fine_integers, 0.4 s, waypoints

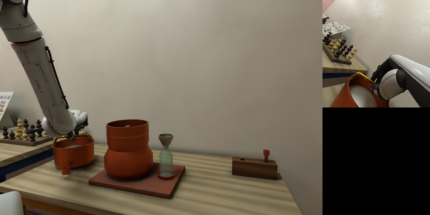R 396 582 140, 26 59 -76, 31 70 65, 5, tips 21 50 176, 34 76 178, 8 76 177, -14 59 81, -31 58 73. Camera 204 -403 371, 58 80 -12, 81 -59 -2
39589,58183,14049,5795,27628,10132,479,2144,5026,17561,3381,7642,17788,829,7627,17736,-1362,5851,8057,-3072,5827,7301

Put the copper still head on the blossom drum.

39574,58130,20255,5006,28448,9411,0,2544,8828,15960,2928,5748,16975,722,5842,16748,-1423,6181,7905,-3068,5918,7231
